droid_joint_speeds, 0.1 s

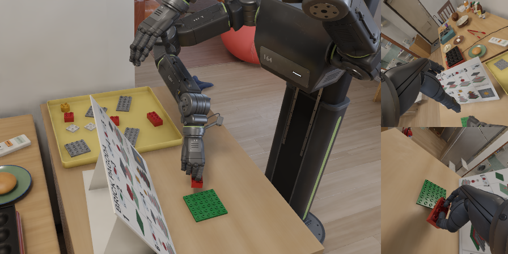R joints 70 26 -96 100 51 -46 31, 474 41 57, 0 -1 -100, 56 83 -1, 7, tips 14 25 91, 15 52 92, 5 37 57, -8 34 51, -18 34 46. L joints 133 2 -115 75 -78 68 -110, 565 -63 413, 0 0 -100, -100 0 0, 81, tips 13 10 103, 18 -89 104, 3 -90 105, -11 -90 102, -24 -88 86. Torso joints 682. Base. Camera 1047 652 828, -53 -61 -58, -79 61 8

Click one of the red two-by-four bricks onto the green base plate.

[0.07, -0.50, -0.06, -0.61, 0.79, 0.25, -1.08, 1.00, 0.000, 0.000, 0.000, 0.000, 0.000, 0.000, 0.000, 0.000, 0.000, 0.000, 0.000, 0.000, 0.000, 0.000, 0.000, 0.00, 0.00, 0.00, 0.00, 0.00, 0.00, 0.00, 0.00, 0.000, 0.000, 0.000, 0.000, 0.000, 0.000, 0.000, 0.000, 0.000, 0.000, 0.000, 0.000, 0.000, 0.000, 0.000, 0.000, 0.000, 0.000, 0.00]
